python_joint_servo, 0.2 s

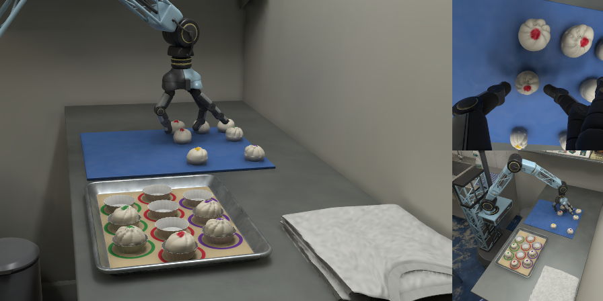R joints -21 32 3 94 -2 53 20, 712 276 62, 3 1 -100, 100 9 3, 63, tips 0 -44 175, 30 124 157, 0 42 178, -30 125 157. Torso joints 383. Base. Camera 367 -1397 523, 26 92 -30, 96 -27 3
arm.servo_j([-0.362, 0.558, 0.055, 1.639, -0.041, 0.917, 0.347])
arm.gripper.move(0.063)
arm.move_thumb(0.000, -0.044, 0.175)
arm.move_index(0.030, 0.124, 0.157)
arm.move_middle(0.000, 0.042, 0.178)
arm.move_ring(-0.030, 0.125, 0.157)
torso.move(0.383)
base.move(0.000, 0.000, 0.000)

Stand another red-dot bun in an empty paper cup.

arm.servo_j([-0.363, 0.575, 0.054, 1.651, -0.043, 0.887, 0.348])
arm.gripper.move(0.058)
arm.move_thumb(0.000, -0.042, 0.175)
arm.move_index(0.030, 0.121, 0.160)
arm.move_middle(0.000, 0.039, 0.178)
arm.move_ring(-0.030, 0.123, 0.159)
